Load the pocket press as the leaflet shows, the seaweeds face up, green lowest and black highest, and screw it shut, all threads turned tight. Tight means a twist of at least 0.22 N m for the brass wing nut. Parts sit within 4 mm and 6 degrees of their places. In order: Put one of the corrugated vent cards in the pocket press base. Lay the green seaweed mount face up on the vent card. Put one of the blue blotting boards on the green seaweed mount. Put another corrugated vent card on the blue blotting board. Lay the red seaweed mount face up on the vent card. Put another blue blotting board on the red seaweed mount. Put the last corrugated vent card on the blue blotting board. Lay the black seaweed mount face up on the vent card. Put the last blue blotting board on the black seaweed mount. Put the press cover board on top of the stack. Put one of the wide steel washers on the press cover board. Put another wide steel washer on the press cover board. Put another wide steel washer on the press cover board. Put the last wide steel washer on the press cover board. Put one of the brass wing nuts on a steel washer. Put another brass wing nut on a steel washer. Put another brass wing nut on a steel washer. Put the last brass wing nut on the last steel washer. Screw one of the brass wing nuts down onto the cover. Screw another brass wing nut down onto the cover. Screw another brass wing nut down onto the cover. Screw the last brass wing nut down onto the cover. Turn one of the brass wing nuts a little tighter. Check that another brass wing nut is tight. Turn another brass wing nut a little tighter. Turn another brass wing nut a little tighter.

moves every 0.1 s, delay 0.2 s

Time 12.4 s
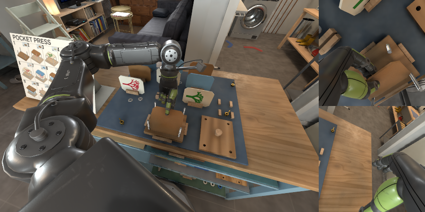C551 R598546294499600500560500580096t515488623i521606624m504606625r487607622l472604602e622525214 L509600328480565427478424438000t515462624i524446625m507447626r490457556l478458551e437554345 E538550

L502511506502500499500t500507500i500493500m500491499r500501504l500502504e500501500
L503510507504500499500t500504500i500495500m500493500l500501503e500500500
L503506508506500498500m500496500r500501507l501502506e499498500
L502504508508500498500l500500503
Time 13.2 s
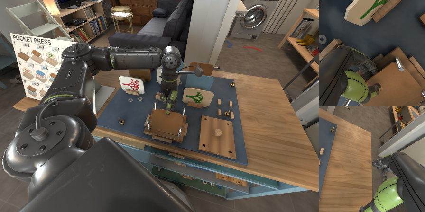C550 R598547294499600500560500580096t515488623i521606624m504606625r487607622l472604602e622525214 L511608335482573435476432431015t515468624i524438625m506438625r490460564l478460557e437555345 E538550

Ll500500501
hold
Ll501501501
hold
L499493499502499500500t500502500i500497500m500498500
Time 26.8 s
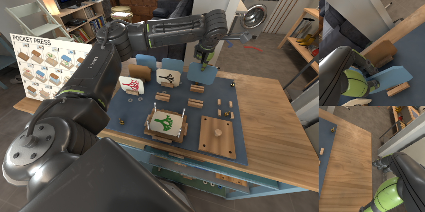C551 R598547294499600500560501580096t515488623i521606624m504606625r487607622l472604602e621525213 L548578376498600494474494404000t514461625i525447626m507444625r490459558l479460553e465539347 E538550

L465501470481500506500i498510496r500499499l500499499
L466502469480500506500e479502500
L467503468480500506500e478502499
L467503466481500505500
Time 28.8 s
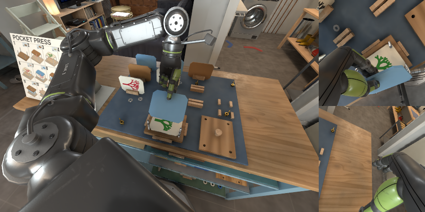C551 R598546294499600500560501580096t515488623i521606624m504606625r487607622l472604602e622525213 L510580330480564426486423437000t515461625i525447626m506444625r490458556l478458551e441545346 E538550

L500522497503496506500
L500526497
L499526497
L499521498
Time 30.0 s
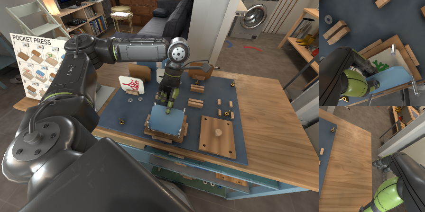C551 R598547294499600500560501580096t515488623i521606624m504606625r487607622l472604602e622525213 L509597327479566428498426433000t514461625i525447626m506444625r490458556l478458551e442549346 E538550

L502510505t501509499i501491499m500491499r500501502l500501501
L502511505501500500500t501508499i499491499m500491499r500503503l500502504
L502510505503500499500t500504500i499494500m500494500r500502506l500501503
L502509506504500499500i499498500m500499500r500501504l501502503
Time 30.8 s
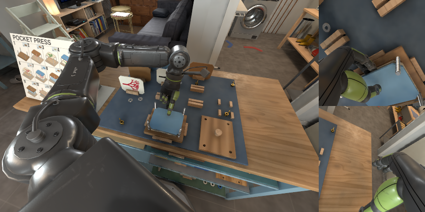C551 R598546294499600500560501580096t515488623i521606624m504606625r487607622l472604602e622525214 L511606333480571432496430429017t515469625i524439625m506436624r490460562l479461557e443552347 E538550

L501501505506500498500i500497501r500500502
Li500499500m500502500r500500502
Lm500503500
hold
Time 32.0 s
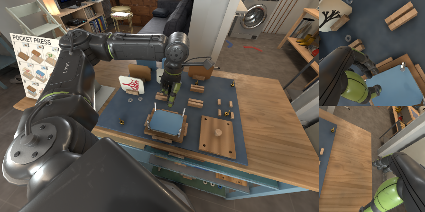C551 R598547294499600500560501580096t515488623i521606624m504606625r487607622l472604602e622525214 L512593336485586451489450414020t515471624i524436625m506436625r490460566l479461560e440544346 E538550

L476484536511503496500
L472496543509502497500
L471500545508502497500e466507485
L471501545508502497500e469505484
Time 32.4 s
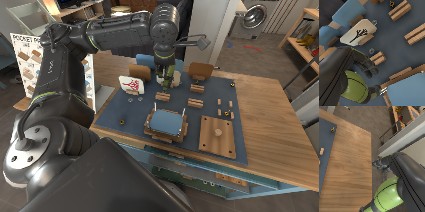C550 R598547294499600500560500580096t515488623i521606624m504606625r487607622l472604602e622525214 L506579347490595471482469407020t515471624i524436625m506436625r490460566l479461560e431541342 E538550

L471500544509502497500
L472500544509502497500
L472501544508502496500
L472501544508501496500
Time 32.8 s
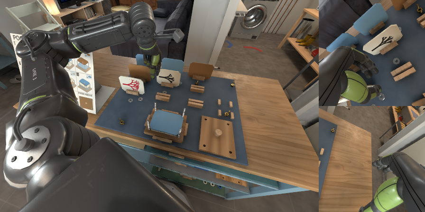C551 R598547294499600500560500580096t515488623i521606624m504606625r487607622l472604602e622525213 L492580369494599484478483404020t515471624i524436625m506436625r490460566l479461560e415545334 E538550

L472501544509501497500
L473503542508501497500
L475506538506501498500
L482509529504501499500
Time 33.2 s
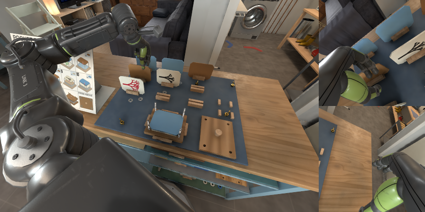C551 R599547294499600500560501580096t515488623i521606624m504606625r487607622l472604602e622525213 L481581387498600494475494403020t515471624i524436625m506436625r490460566l479461560e410548330 E538550

L489510518
L495506508
hold
hold
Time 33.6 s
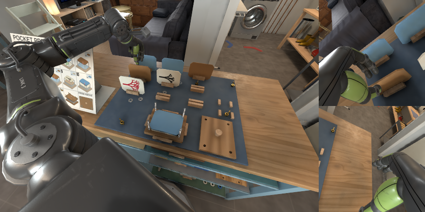C551 R599547294500600500560501580096t515488623i521606624m504606625r487607622l472604602e622525213 L473585400500600500474500404020t515471624i524436625m506436625r490460566l479461560e408549328 E538550

hold
hold
hold
L501498499
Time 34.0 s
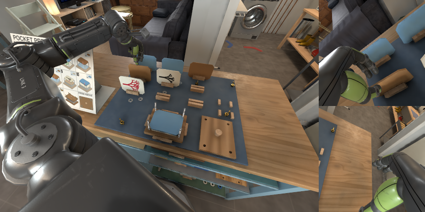C551 R599547294500600500560501580096t515488623i521606624m504606625r487607622l472604602e622525213 L472586401500600500474500403020t515471624i524436625m506436625r490460566l479461560e408549328 E538550

hold
L501497498
hold
hold
L499509499
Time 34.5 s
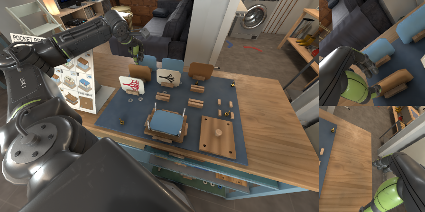C551 R599547294500600500560501580096t515488623i521606624m504606625r487607622l472604602e622525213 L472586401500600500474500403020t515471624i524436625m506436625r490460566l479461560e408549328 E538550

L498520499500499499500t500495500i500505500m500505500
L498523499
L499520499t500495500i500505500
L500511499t500496500i500505500m500505500
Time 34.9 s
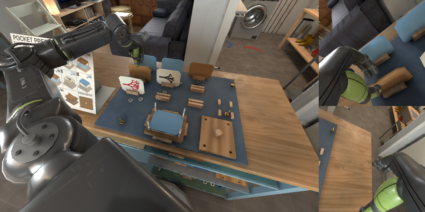C551 R599547294500600500560501580096t515488623i521606624m504606625r487607622l472604602e622525213 L472590401500600500474500403019t515470624i524436625m506436625r490460566l479461560e407550328 E538550

Lt500496500i500505500m500505500
Lt500496500i500505500m500505500
Lt500495500i500506500m500505500
Lt500495500m500505500
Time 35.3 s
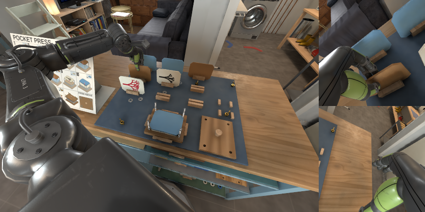C551 R599547294500600500560501580096t515488623i521606624m504606625r487607622l472604602e622525213 L472596401500600500475500403006t515464624i524443626m506443625r490460566l479461560e407551328 E538550

Lt500496499i499502499m500501499
Lt501490496i498503498m500503498r500499498l500499498
Lt502485494i498505497m500505496r500500497l501500497
L500497498i498506497l501499497
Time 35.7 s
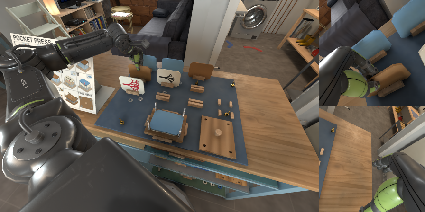C551 R599547294500600500560501580096t515488623i521606624m504606625r487607622l472604602e622525214 L472596401500600500475500403001t515463625i524447626m506447626r490460566l479461560e407551328 E538550

L500488498i498508497m499507496r500500497l501499497
L501477499r500500497
L501467499m499507497l500500498
L501461498r500500497l500500498
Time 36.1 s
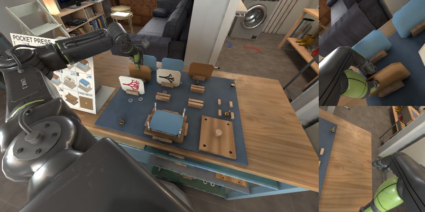C551 R599547294500600500560501580096t515488623i521606624m504606625r487607622l472604602e622525213 L472594401500600500475500403000t515460624i523446625m507446625r491460562l479460556e407550327 E538550

L503454496499501501500
L506452492498501501500t501486495i499508497r499499497l500499498e511488508
L515462480493500502500e515486511
L524477468488500504500
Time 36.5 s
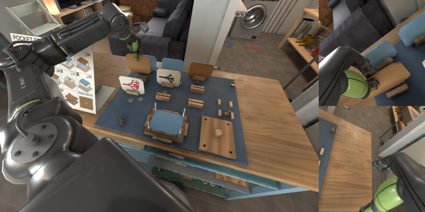C551 R599547294500600500560500580096t515488623i521606624m504606625r487607622l472604602e622525213 L473576400500600499474499403000t515461624i523446625m506446625r491460559l479460553e410547330 E538550

L530490461485500505500r500499499l500499498
L531497459485500505500
L531500459485500505500
L531501458484500504500r500499499e524491512
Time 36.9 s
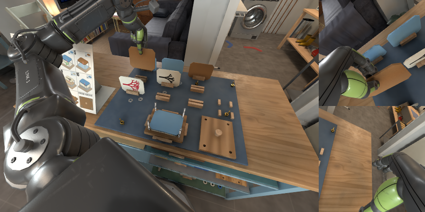C551 R599547294499600500560501580096t515488623i521606624m504606625r487607622l472604602e622525213 L483568386495598481475481405000t515461624i524447625m506446625r490459557l478458551e419543336 E538550

L531502457484500504500e524491511
L528503457484500504500e523494510
L525506456484500505500e524497510
L522510455484500505500e520500508
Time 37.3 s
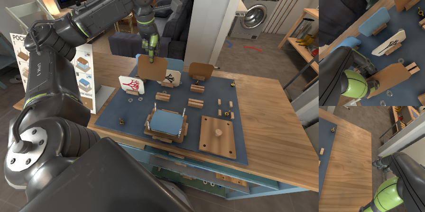C551 R598547294500600500560501580096t515488623i521606624m504606625r487607622l472604602e622525213 L494568370490592463476461411000t515461624i524447625m506446625r490458556l478458551e426540340 E538550

L518513453484500504500e515502506
L514515453485500504500
L512516454486500504500
L512515458487500503500
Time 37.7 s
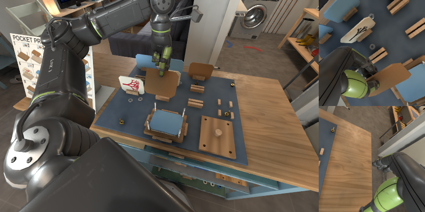C551 R598547294499600500560501580096t515488623i521606624m504606625r487607622l472604602e622525213 L505573348484578440480438424000t515461624i524447625m506446625r490458556l478458551e435540344 E538550

L509511467489500502500
L506507477492500502500
L503503488
L501500496499500500500
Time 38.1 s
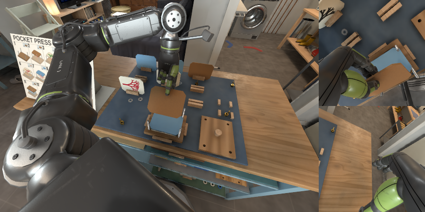C551 R598547294499600500560501580096t515488623i521606624m504606625r487607622l472604602e622525213 L509579333481567428483426435000t515461624i524447625m506446625r490458556l478458551e439542345 E538550

hold
L499499499
hold
L500501499
L500508498502499500500
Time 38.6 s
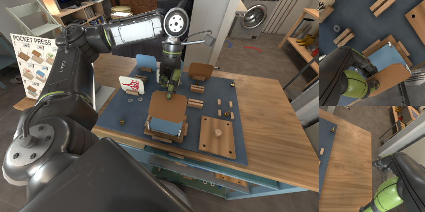C551 R598547294499600500560501580096t515488623i521606624m504606625r487607622l472604602e622525213 L510580330480564426483423438000t515461624i524447625m506446625r490458556l478458551e440543345 E538550

L500517496503498501500
L500524496
L500527497
L499524498
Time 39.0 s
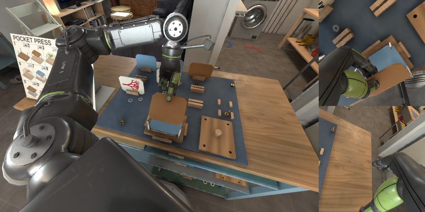C551 R598547294499600500560501580096t515488623i521606624m504606625r487607622l472604602e622525213 L510583329481566427485425436000t515461624i524447625m506446625r490458556l478458551e439544345 E538550

L499519498
L499513496
L498508494
hold
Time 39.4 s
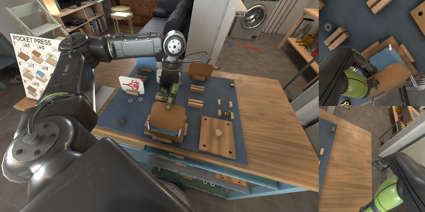C551 R598547294499600500560501580096t515488623i521606624m504606625r487607622l472604602e622525213 L510594328481566427485425436000t515461624i524447625m506446625r490458556l478458551e439548345 E538550

L499501499t502490496i499505498m499505497r500499500
L501503502t501496499i500502499m500502499r500499500e500497500
L502507504t500501500i500499500m500499500r500501500
L502510506t500503500i500497500m500497500r500501500
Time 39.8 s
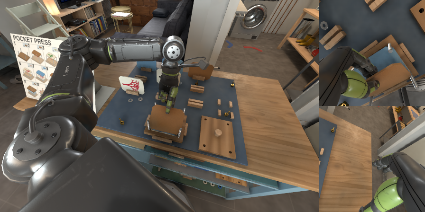C551 R598547294499600500560500580096t515488623i521606624m504606625r487607622l472604602e622525213 L509597327481566427485425436000t515461624i524447625m506446625r490458556l478458551e438549345 E538550

L502512506501500500500t500505500i500495500m500495500
L502513506502500499500t500508500i500491500m500492500r500501504l500502504
L502512507504500499500t500505500i499494500m500494500l500501503
L502508507506500498500m500497500r500501507l501502506
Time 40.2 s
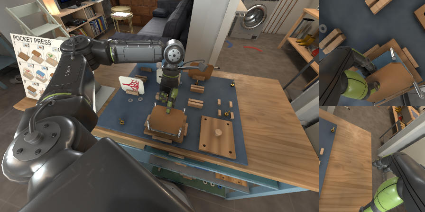C551 R598547294499600500560501580096t515488623i521606624m504606625r487607622l472604602e622525213 L510601330481566428485425435005t515464624i524444625m506443625r490458556l478458551e439550345 E538550

L502504507508500498500l500501503
L502502508508500498500r500501504
L502501507508500498500r500500502l500500502
L501500504505500498500r500500502
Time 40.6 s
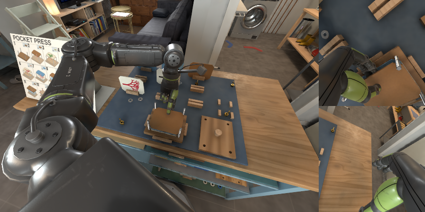C551 R598547294499600500560501580096t515488623i521606624m504606625r487607622l472604602e622525213 L511605334482572433483431430015t515469624i523438625m506438625r490460563l479460556e439551345 E538550

hold
Ll500500502
hold
hold
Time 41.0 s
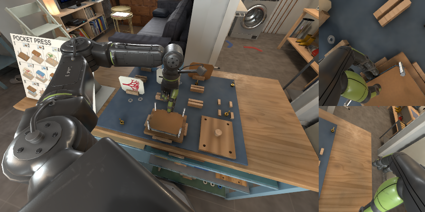C551 R598547294499600500560501580096t515488623i521606624m504606625r487607622l472604602e622525213 L512606336484577439482437425016t515469624i523438625m506438625r490460565l478461558e438551345 E538550

hold
L499500499l501500500
hold
L499500499
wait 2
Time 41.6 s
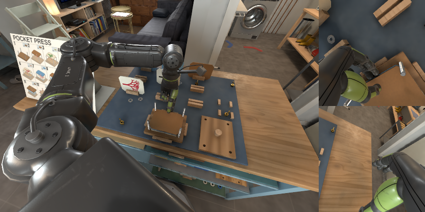C551 R598547294499600500560501580096t515488623i521606624m504606625r487607622l472604602e622525213 L512606336484577439482436425016t515469624i523438625m506438625r490460566l479461559e438551345 E538550

hold
L499488499503500499500t500502500i500498500m500498500
L499476499507500498500
L499464498511500497500
L499458498513501497500
L495454501516501496500
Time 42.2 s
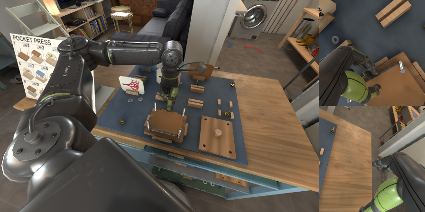C551 R598547294499600500560501580096t515488623i521606624m504606625r487607622l472604602e622525213 L512602336485580442481440422019t515470624i523437625m506436625r490460566l479461559e437549345 E538550

L489456505517501496500
L477469515515501496500e473488488
L467484524513501496500
L461495529511500496500
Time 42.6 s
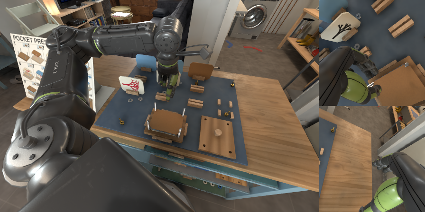C550 R598547294499600500560501580096t515488623i521606624m504606625r487607622l472604602e622525214 L508582339490593465477463410020t515471624i523436625m506436625r490460566l479461559e430541342 E538550

L460499531510500497500
L460501531510501497500
L461501530510501497500
L460501531510500497500
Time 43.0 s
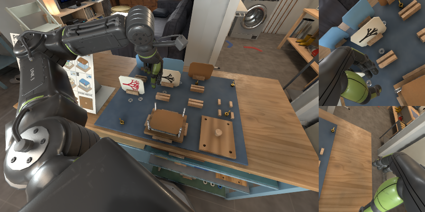C551 R598547294499600500560500580096t515488623i521606624m504606625r487607622l472604602e622525214 L494580351495598479475478406020t515471624i523436625m506436625r490460566l479461559e416544334 E538550

L461502530510500498500
L463504529509500498500
L466507527508500498500
L475510520
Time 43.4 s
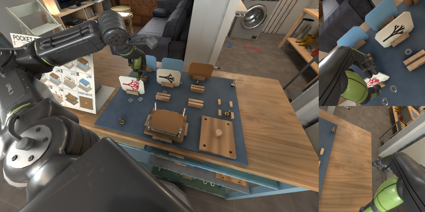C550 R599547294499600500560501580096t515488623i521606624m504606625r487607622l472604602e622525214 L477581365498600493474493404020t515471624i523436625m506436625r490460566l479461559e401549321 E538550

L484510512
L493506505
hold
hold
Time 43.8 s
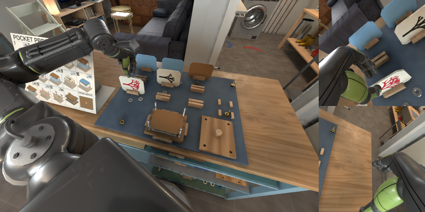C550 R599547294500600500560500580096t515488623i521606624m504606625r487607622l472604602e622525214 L466585374500600500474500403020t515471624i523436625m506436625r490460566l479461559e394551313 E538550

hold
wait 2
L502498499
hold
hold
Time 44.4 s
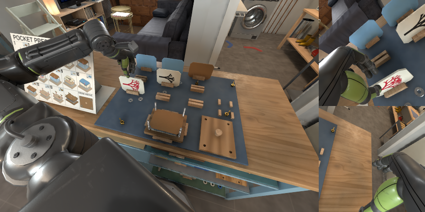C550 R599547294500600500560500580096t515488623i521606624m504606625r487607622l472604602e622525214 L465586374500600500474500403020t515471624i523436625m506436625r490460566l479461559e394551312 E538550

hold
L499509499
L498519500500500499500t500495500i500504500m500504500
L498523500
L500519499t500495500i500504500m500505500
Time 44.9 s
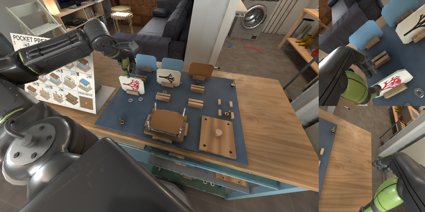C550 R599547294500600500560500580096t515488623i521606624m504606625r487607622l472604602e622525214 L465587375500600500474500403020t515471624i523436625m506436625r490460566l479461559e394551312 E538550

L501511498t500496500i500505500m500505500
Lt500496500m500505500
Lt500496500i500505500m500505500
Lt500496500i500505500m500505500
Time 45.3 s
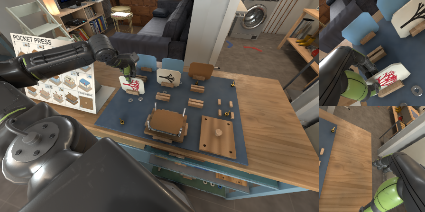C551 R599547294500600500560500580096t515488623i521606624m504606625r487607622l472604602e622525214 L465596375500600500474500403009t515465624i523441625m506441625r490460566l479461559e393551311 E538550

Lt500496500i500505500m500505500
Lt500498499i500501499m500501499
Lt501492497i499502498m500502498r500500499l500500499
Lt501487495i499504498m499504497r500500497l500500497
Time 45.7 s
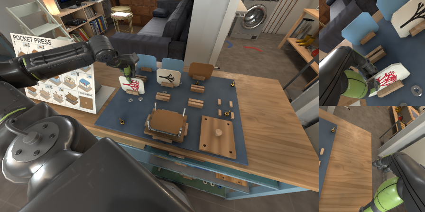C550 R599547294500600500560500580096t515488623i521606624m504606625r487607622l472604602e622525214 L465596375500600500474500403002t515463625i524446626m506446626r490460566l479461559e393551311 E538550

L500497499t502486495i499506498m499506497
L500488499r500500497
L501476500m500507497r500500497l501499498
L501465499l501499498
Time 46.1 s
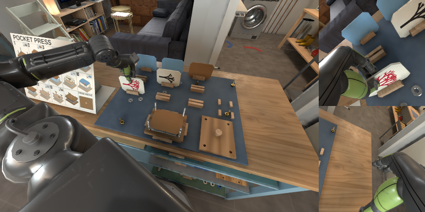C551 R599547294500600500560500580096t515488623i521606624m504606625r487607622l472604602e622525214 L465595375500600500474500403000t515461624i524446625m506446625r490460563l479460557e393551311 E538550

L503459498r500500497l500499498
L512458493496500502500
L523463487490500504500r499500497l500500498
L535477481485500505500
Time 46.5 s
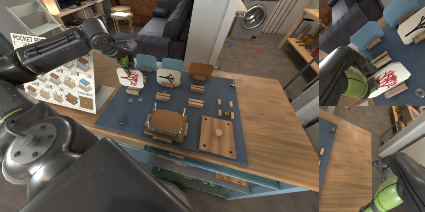C550 R599547294500600500560500580096t515488623i521606624m504606625r487607622l472604602e622525214 L465582375501600500474500403000t515461624i524446625m506446625r491460560l479460555e394551313 E538550

Re500500501 L543492477483500505500r500499498l500499498e538485538
L545500475482500506500e541483535
L544500474481500506500
L542503472481500505500r499499499l500500499
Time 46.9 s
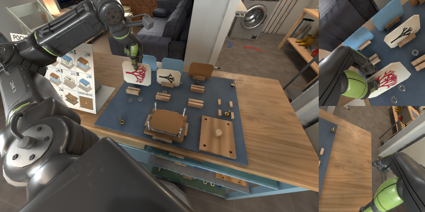C551 R599547294500600500561500580096t515488623i521606624m504606625r487607622l472604602e622525214 L478573367495598480474480405000t515461624i524446625m507446625r490460558l479459553e407547328 E538550

L539504469481500505500
L533506465482499505500
L528508462482499505500r500498499
L523510459482500505500e526499510
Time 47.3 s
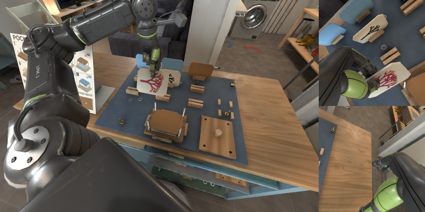C551 R598547294500600500560501580096t515488623i521606624m504606625r487607622l472604602e622525214 L498574352487586451478449417000t515461624i524446625m507446625r490458556l478459551e428541341 E538550

L520510459482500505500
L515508467486500504500
L510506477490500502500
L505503487495500501500
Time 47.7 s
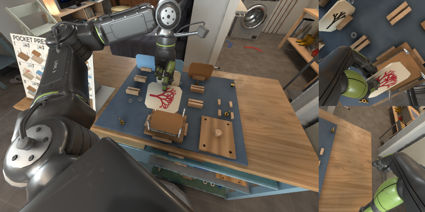C551 R598547294500600500560500580096t515488623i521606624m504606625r487607622l472604602e622526214 L507578337482572433482430431000t515461624i524446625m507446625r490457556l478459551e437542344 E538550

L501500495
hold
hold
hold
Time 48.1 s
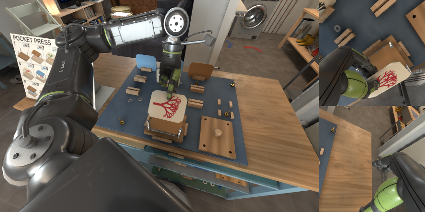C551 R598547294499600500560501580096t515488623i521606624m504606625r487607622l472604602e622526214 L510579330480565426484424437000t515461624i524446625m507446625r490457556l478459551e440543345 E538550

hold
L499499500
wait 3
L501508496501501498500
L502517494502502497500
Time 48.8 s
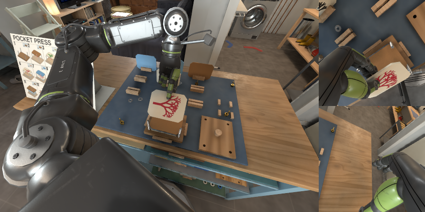C551 R598547294499600500560501580096t515488623i521606624m504606625r487607622l472604602e622526214 L510579330480565426484424437000t515461624i524446625m507446625r490457556l478459551e440543345 E538550

L500523495502501498500
L499526496
L499523497
L499518497
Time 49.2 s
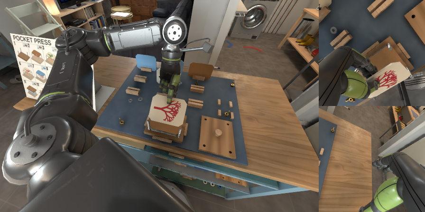C551 R598547294499600500560501580096t515488623i521606624m504606625r487607622l472604602e622526214 L510586329481567428481425436000t515461624i524446625m507446625r490457556l478459551e438545345 E538550

L499511496
L499507495
L499503496
L499501498t501491497i498505498m499505498
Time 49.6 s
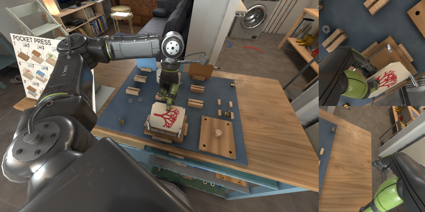C551 R598547294499600500560501580096t515488623i521606624m504606625r487607622l472604602e622526213 L510594328481567428481426436000t515461624i524446625m507446625r490457556l478459551e437549345 E538550

L500503501t500497499i499502499m500502499
L500507504t500501500i500499500m500499500
L501510506t500503500i501497500m500497500
L502512506501500500500t500505500i501495500m500495500
